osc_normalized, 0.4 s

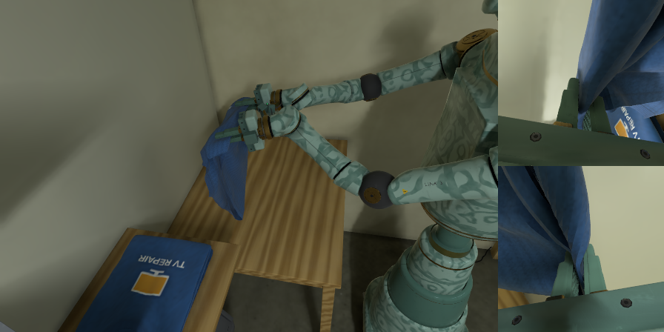R 720 -116 524, 98 -1 -18, 18 0 98, 8. L 723 79 531, 96 20 -17, -17 -1 -99, 8. Base. Camera 391 760 1042, 27 -72 -64, -96 -25 -12

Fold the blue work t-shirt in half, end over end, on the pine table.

[0.002, 0.000, -0.265, 0.000, 0.000, 0.000, 0.88, 0.002, 0.000, -0.265, 0.000, 0.000, 0.000, 0.89, 0.000, 0.000, 0.000]
